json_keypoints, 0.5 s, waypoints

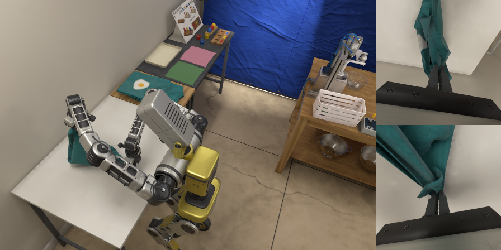R 338 4 44, 5 1 -100, 4 -100 -1, 5. L 588 75 317, 20 -1 -98, 7 100 0, 5. Base. Camera -274 738 1385, 25 -64 -73, -91 -41 4
{"right": {"points": [332.7, 2.4, 163.4, 337.7, 16.2, 43.7, 338.8, -8.9, 43.5]}, "left": {"points": [564.1, 76.2, 434.2, 589.3, 86.9, 316.8, 587.6, 62.2, 316.8]}, "base": [0.0, 0.0, 0.000]}

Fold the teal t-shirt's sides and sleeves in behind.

{"right": {"points": [307.3, -55.8, 165.5, 312.0, -45.3, 45.6, 312.8, -65.2, 45.6]}, "left": {"points": [564.4, 76.3, 435.0, 589.3, 84.7, 317.5, 587.9, 64.8, 317.4]}, "base": [-0.3, 0.0, 0.000]}
